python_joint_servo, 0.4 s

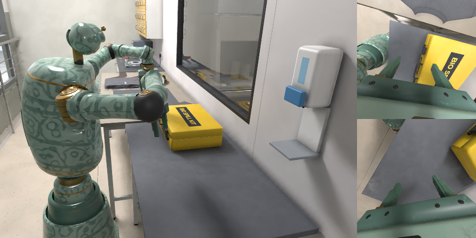R joints 113 46 -93 130 -126 115 -100, 406 -182 203, 15 -10 -98, 57 82 1, 81. L joints 132 63 -109 119 139 -109 -1, 433 292 240, 6 0 -100, 100 0 6, 80. Torso joints 275. Base. Camera 206 -1160 663, 25 89 -38, 97 -26 3
right.servo_j([1.977, 0.802, -1.617, 2.271, -2.202, 2.010, -1.741])
right.gripper.move(0.081)
left.servo_j([2.300, 1.103, -1.902, 2.081, 2.427, -1.905, -0.018])
left.gripper.move(0.080)
torso.move(0.275)
base.move(0.000, 0.000, 0.000)

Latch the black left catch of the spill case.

finish()
